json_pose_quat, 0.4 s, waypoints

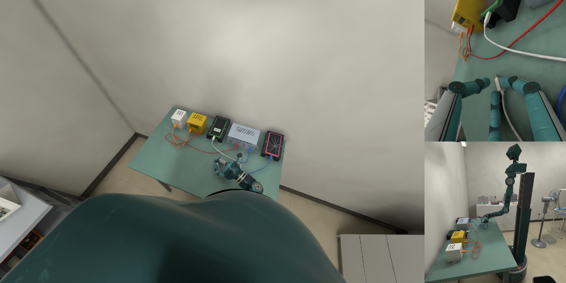R 400 175 26, 20 83 -52, -12 -51 -85, 22, tips 0 -19 152, 17 10 152, -17 10 153. Base. Head 30 57. Camera 91 35 783, 47 27 -84, 50 -87 0
{"arm": {"position": [0.400, 0.175, 0.026], "rotation": [0.487, -0.866, 0.101, -0.056], "gripper": 0.022, "thumb": [0.000, -0.019, 0.152], "index": [0.017, 0.010, 0.152], "middle": [-0.017, 0.010, 0.153]}, "base": [0.000, 0.000, 0.000], "head": [0.522, 0.995]}

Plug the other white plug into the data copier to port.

{"arm": {"position": [0.402, 0.177, 0.019], "rotation": [0.490, -0.864, 0.100, -0.059], "thumb": [0.000, -0.019, 0.153], "index": [0.017, 0.009, 0.153], "middle": [-0.017, 0.009, 0.153]}, "base": [0.001, 0.000, 0.000]}
